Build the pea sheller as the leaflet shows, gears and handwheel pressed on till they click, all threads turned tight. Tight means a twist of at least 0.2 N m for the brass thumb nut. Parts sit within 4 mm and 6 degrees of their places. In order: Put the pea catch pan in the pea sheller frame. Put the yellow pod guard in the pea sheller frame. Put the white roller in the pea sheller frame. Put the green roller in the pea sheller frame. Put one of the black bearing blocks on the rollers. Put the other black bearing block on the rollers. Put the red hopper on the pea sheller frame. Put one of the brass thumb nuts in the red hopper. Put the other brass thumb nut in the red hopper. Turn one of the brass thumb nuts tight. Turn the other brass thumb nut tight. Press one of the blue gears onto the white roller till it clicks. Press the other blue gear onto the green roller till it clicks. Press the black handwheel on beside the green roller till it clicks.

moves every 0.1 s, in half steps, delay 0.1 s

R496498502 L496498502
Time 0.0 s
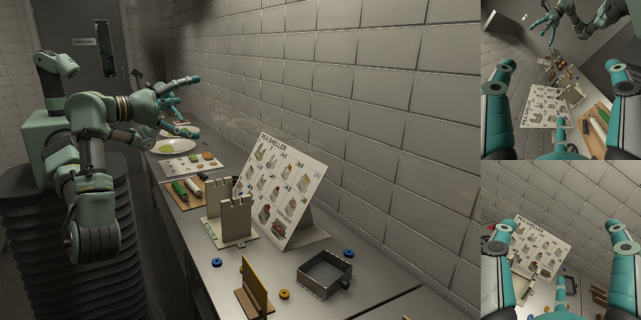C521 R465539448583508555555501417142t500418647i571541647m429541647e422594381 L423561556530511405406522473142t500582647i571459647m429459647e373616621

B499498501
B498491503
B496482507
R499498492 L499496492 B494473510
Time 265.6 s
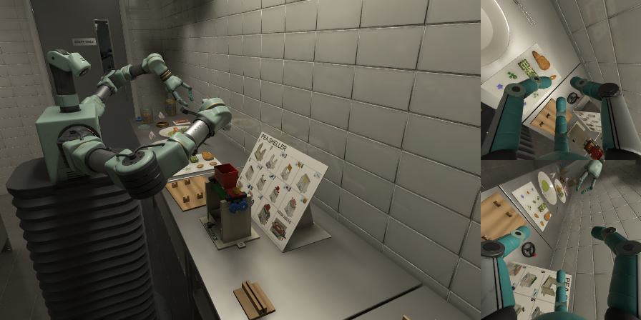C521 R470568518481533593573442536105t500439647i553530646m448530647e443570407 L428573644555582513576444533035t500526647i522487647m478487646e331545652

hold
hold
hold
hold
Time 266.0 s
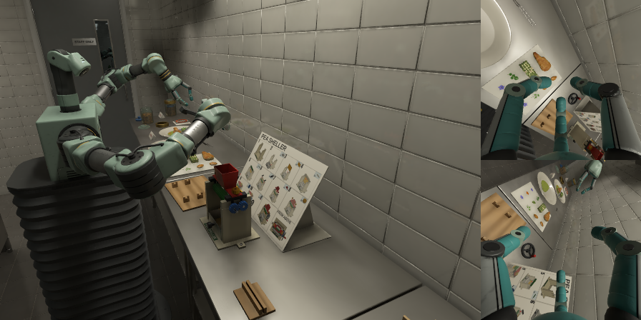C521 R470568518481532593574442535105t500439647i553530646m448530647e442570408 L428572643555582514576444533035t500526647i522487647m478487646e330545654

hold
hold
hold
hold
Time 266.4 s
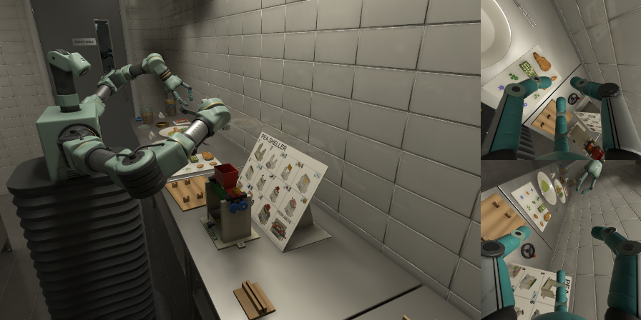C521 R469568519481533593573442536105t500439647i553530646m448530647e442569408 L427572644555582513576444533035t500526647i522487647m478487646e330545654

R498498499
R503502510495498494500
R508510526490496487500
R517524550479490474500
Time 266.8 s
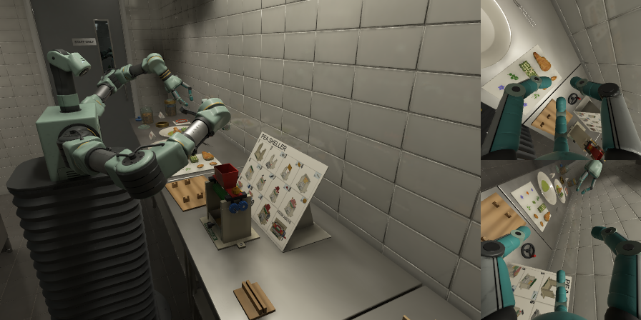C521 R469568519481533592573442536105t500439647i553530646m448530647e443569409 L428572644555582513576444533035t500526647i522487647m478487646e330545654

R524540571471486466500
R529556584462480457500
R529568587459478454500
R529578584458474453500
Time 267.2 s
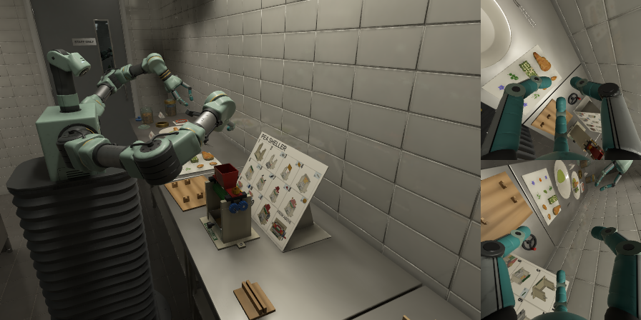C521 R474575529481550584558436551105t500439647i553530646m448530647e451565421 L428572644555582513576444533035t500526647i522487647m478487646e330545654

R529584582456470455500
R527588578457468458500
R526590575456466459500
R526592572456464462500
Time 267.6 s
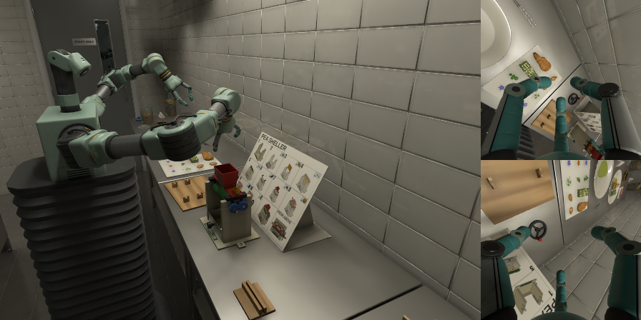C521 R479591544485574565529440575105t500439647i553530646m448530647e460559442 L428572644555582513576444533035t500526647i522487647m478487646e330545654

R524594571455462466500
R522598567454460471500
R521600566453458472500
R520600560454458475500
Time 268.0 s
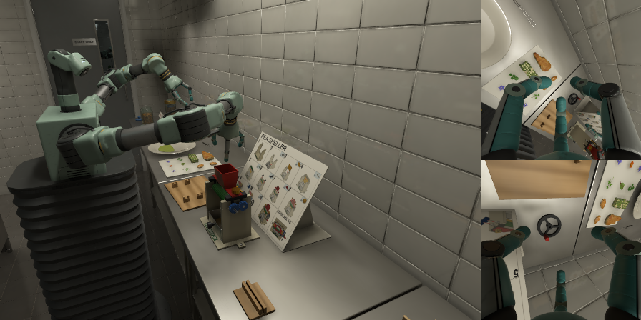C521 R484608556491591540498460592105t500439647i553530646m448530647e463555467 L427572644555582513576444533035t500526647i522487647m478487646e330545654

R518596556456458479500
R514584545462464484500
R511570536468470489500
R506550522479478492500
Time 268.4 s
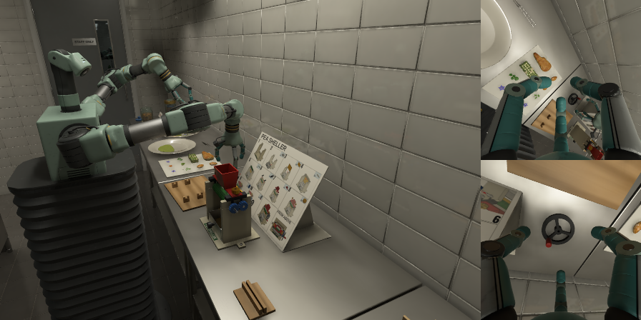C521 R488626566496599511471488595105t500439647i553530646m448530647e460558495 L427573644555582513576444533035t500526647i522487647m478487646e330545654

R503530512485486494500
R500514503
hold
hold
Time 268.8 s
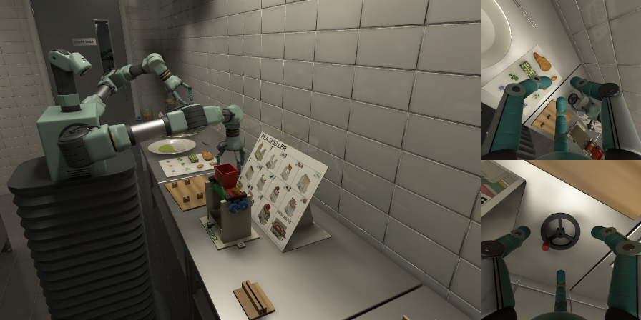C521 R489634569500600500460500592105t500439647i553530646m448530647e456562507 L427572644555582513576444533035t500526647i522487647m478487646e330545654

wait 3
R498498496
R499498494
hold
hold
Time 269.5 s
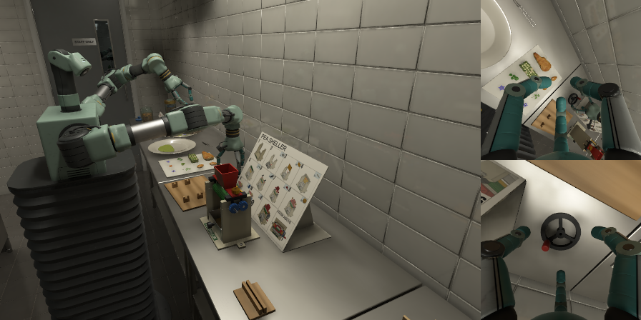C521 R489634569500600500460500592105t500439647i553530646m448530647e456562507 L427572644555582513576444533035t500526647i522487647m478487646e330545654

hold
R496504495500498500500
R496514495
R495528496
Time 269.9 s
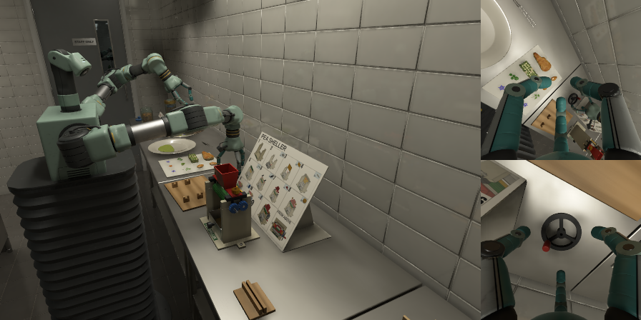C521 R489635569500600500460500592105t500439647i553530646m448530647e456563507 L427572644555582513576444533035t500526647i522487647m478487646e330545654

R495538496
R495542496
R496542495
R498540496
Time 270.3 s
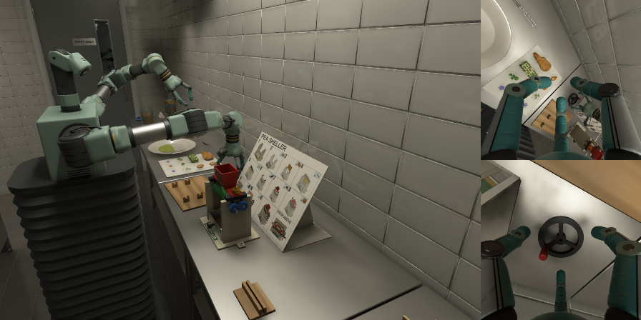C521 R489641569500600500460500592105t500439647i553530646m448530647e456566507 L427572644555582513576444533035t500526647i522487647m478487646e330545654

R498536496
R498528496
R498520496
hold
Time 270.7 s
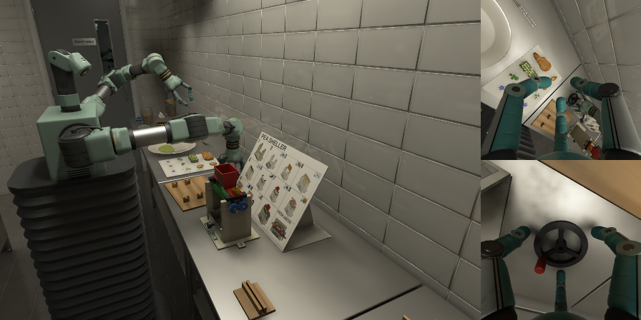C521 R489648569500600500460500591105t500439647i553530646m448530647e456571508 L427572644555582513576444533035t500526647i522487647m478487646e330545654

R497502498
hold
hold
Rt500506500i495497500m504497500
hold
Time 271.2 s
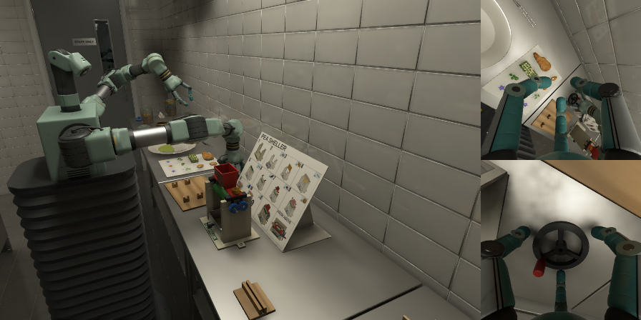C521 R489649569500600500460500592105t500439647i552530646m448530647e456572508 L427572644555582513576444533035t500526647i522487647m478487646e330545654

Ri495497500m504497500
Ri495497500m505498500
Ri495497500m505498500
Rt500502500i495497500m505498500
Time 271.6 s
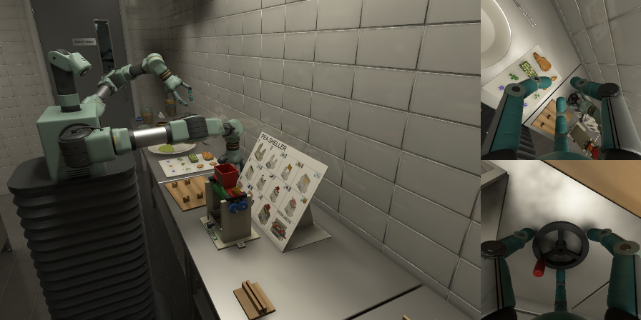C521 R489649569500600500460500592092t500445647i546526646m453527647e456572508 L427572644555582513576444533035t500526647i522487647m478487646e330545654

Rt500503500i499500500m501500500
Rt500503500
Rt500504500
Rt500504500i492495500m508495500
Rt500515498i478487496m522487496
Rt500526495i465480490m535480490
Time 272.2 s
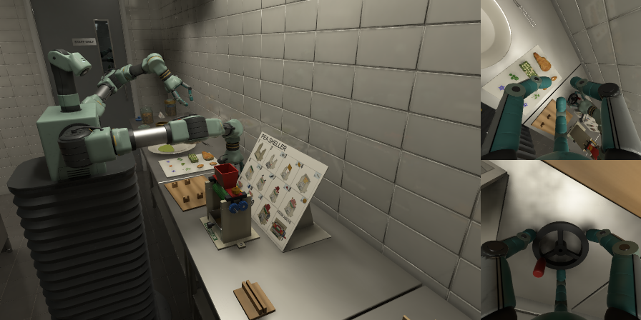C521 R489649569500600500460500592087t500448647i544525647m455526647e456572508 L427572644555582513576444533035t500526647i522487647m478487646e330545654

R498496496t500529494i463479488m537479488
R498492496
R498484496
R498476496
R496466495
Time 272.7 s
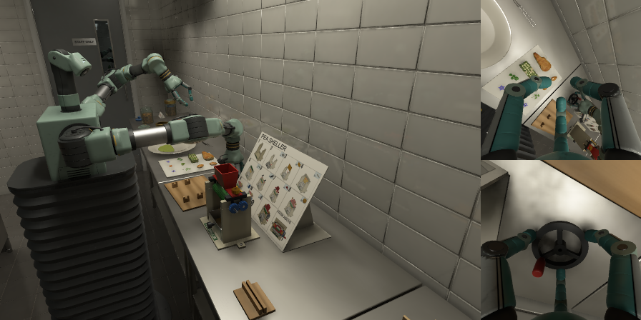C521 R489648569500600500460500592084t500449647i543524646m457525646e456571508 L427572644555582513576444533035t500526647i522487647m478487646e330545654

R498456496
R498454496
R497462498
R497474498
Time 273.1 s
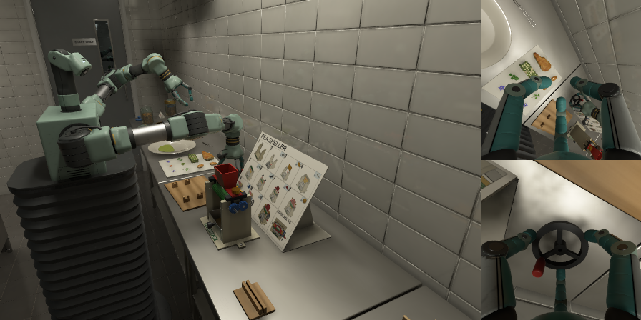C521 R489642569500600500460500592084t500449647i543524646m457525646e456567507 L427572644555582513576444533035t500526647i522487647m478487646e330545654

R498486496
hold
hold
hold
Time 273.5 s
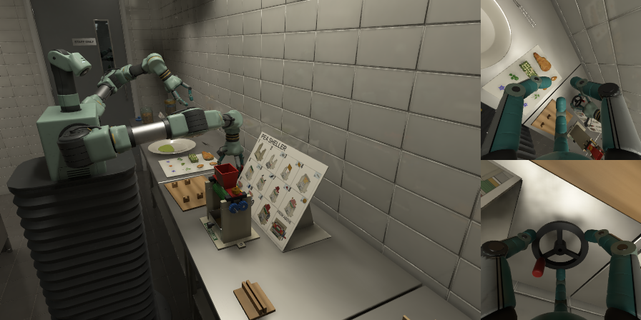C521 R489639569500600500460500592084t500449647i543524646m457525646e456565507 L427572644555582513576444533035t500526647i522487647m478487646e330545654

R494480495
R492460494
R488426493
R483400490
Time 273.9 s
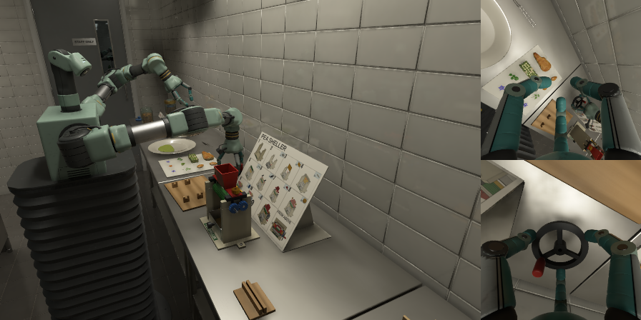C521 R488635569500600500460500592084t500449647i543524646m457525646e456564507 L427572644555582513576444533035t500526647i522487647m478487646e330545654

R478376489
R475364486
R474360485
R472358484
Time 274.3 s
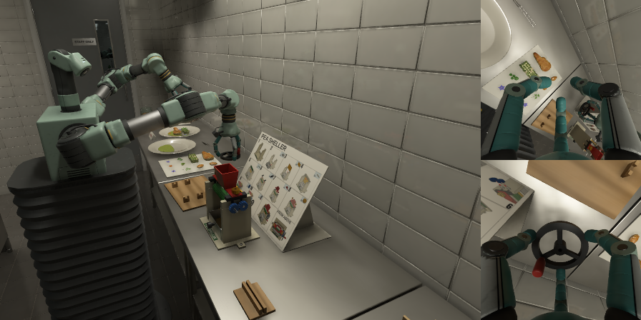C521 R485614567500600500460500592084t500449647i543524646m457525646e455551503 L427572644555582513576444533035t500526647i522487647m478487646e330545654

R469360484
R468362483m536481489
R466368482
R464376481
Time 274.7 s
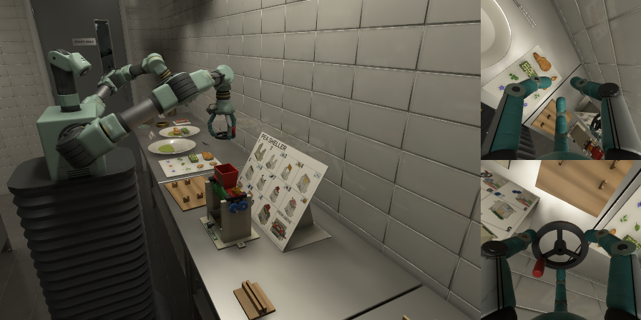C521 R480590565500600500460500592084t500449647i543524646m457525646e450536501 L427572644555582513576444533035t500526647i522487647m478487646e330545654

R466394482
R469416484
R475442486
R483464490
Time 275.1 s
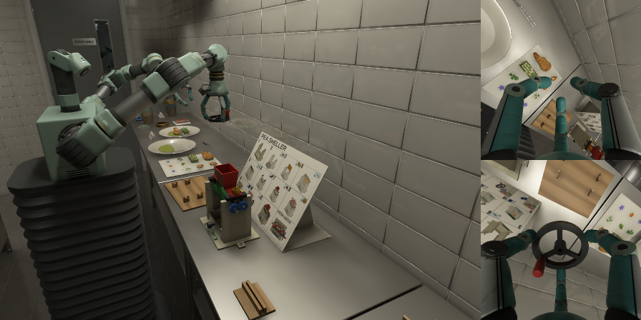C521 R474572563500600500460500591084t500449647i543525646m457525646e444525500 L427572644555582513576444533035t500526647i522487647m478487646e330545654

R489482492
R495492494
hold
hold
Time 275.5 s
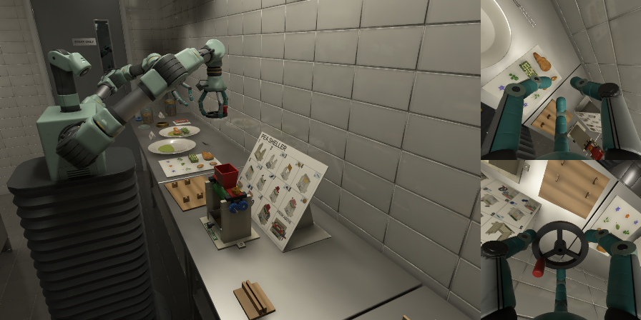C521 R473569562500600500460500591084t500449647i543525646m457525646e442522499 L427572644555582513576444533035t500526647i522487647m478487646e330545654

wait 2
B500495500
B500487500
B500477500
B500468500
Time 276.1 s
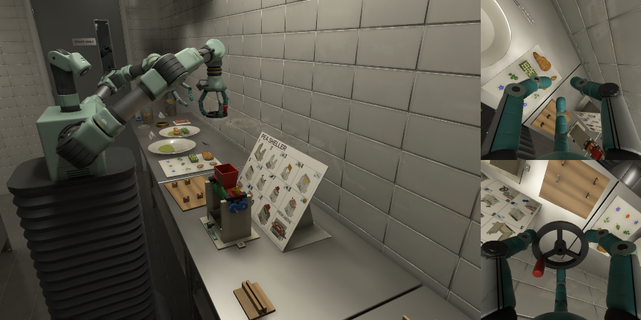C521 R473569561500600499460501591084t500449647i543525646m457525646e443522497 L428573643555582513576444533035t500526647i522487647m478487646e331545652

B500459499
B500451499
B500444500
B500439500
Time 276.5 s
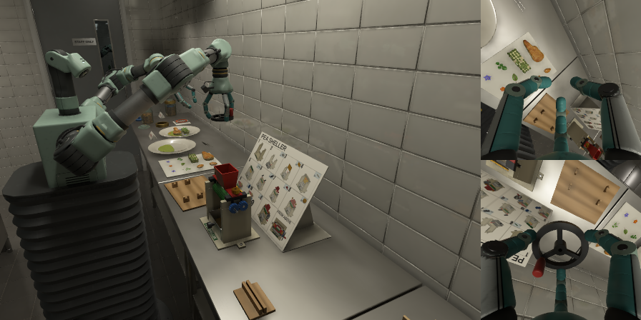C521 R481569545500600500460500592084t500449647i543525646m457525646e450522481 L435572627555582513576444533035t500526647i522487647m478487646e339544637

B500435500
B500431499
B500428499
B500427499
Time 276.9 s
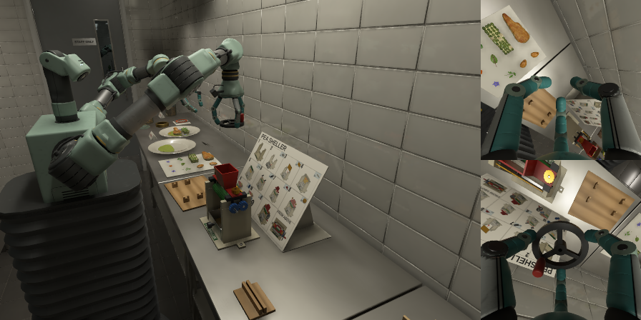C521 R492569521500600500460500592084t500449647i543525646m457525646e461522457 L446572603555582513576444533035t500526647i522487647m478487646e349545613

B500428499
B500430499
B500433499
B500438500
